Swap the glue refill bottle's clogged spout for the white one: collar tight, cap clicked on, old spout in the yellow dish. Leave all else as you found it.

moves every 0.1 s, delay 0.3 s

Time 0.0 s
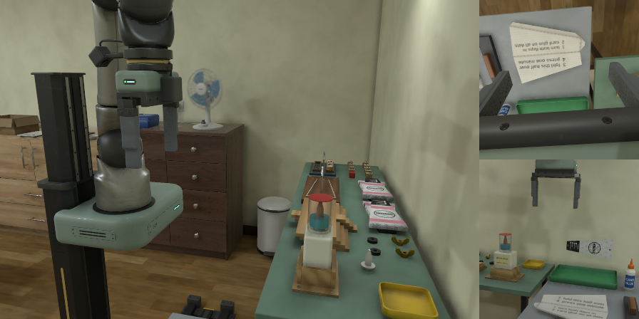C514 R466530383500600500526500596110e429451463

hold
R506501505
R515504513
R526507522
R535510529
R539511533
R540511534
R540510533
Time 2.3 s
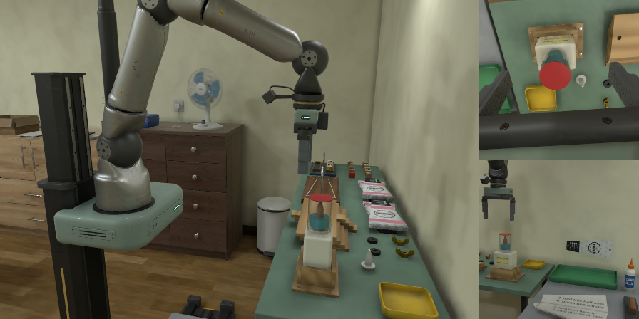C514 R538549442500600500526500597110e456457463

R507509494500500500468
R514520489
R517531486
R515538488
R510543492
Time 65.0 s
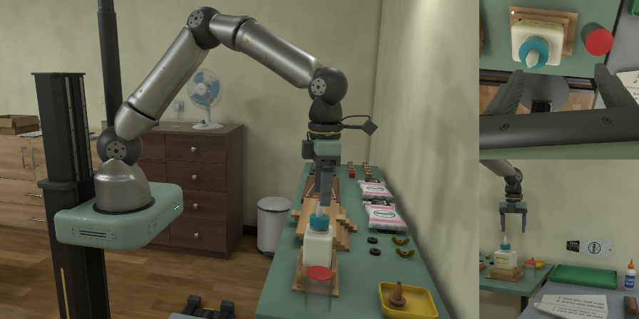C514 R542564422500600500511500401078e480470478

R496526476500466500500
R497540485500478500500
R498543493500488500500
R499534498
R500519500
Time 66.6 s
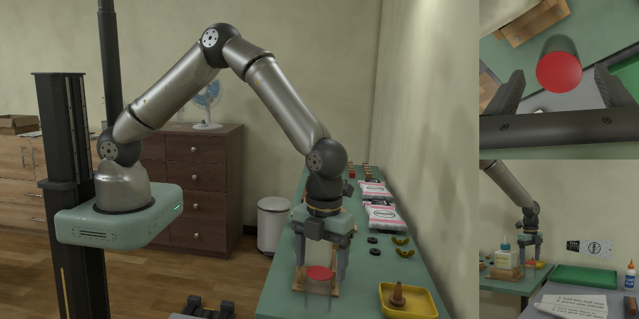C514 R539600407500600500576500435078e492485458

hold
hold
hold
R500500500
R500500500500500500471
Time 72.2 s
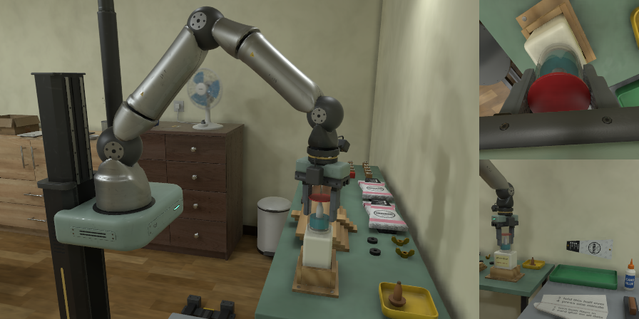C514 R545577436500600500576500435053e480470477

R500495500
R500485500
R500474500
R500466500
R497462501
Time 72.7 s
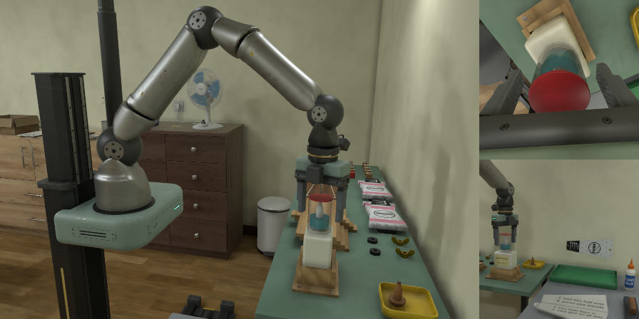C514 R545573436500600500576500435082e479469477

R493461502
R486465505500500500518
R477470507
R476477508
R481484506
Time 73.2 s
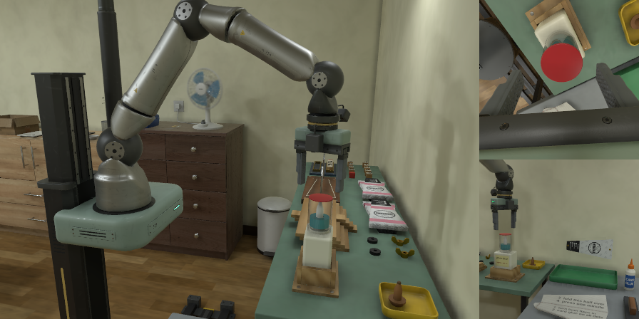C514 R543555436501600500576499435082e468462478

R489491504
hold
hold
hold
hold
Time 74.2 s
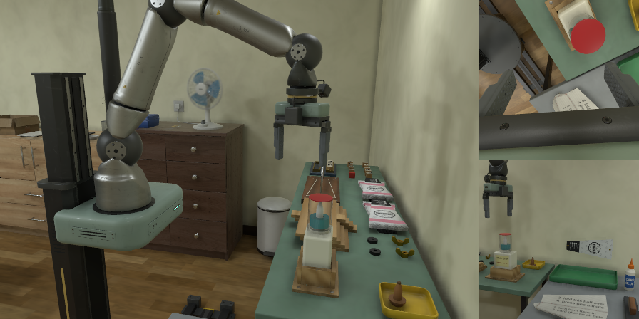C514 R534546440500600500576500435100e458456479

hold
hold
hold
hold
hold
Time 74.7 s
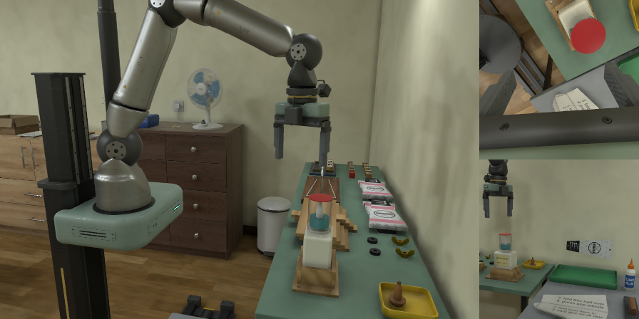C514 R533545440500600500576500435100e458456479

done
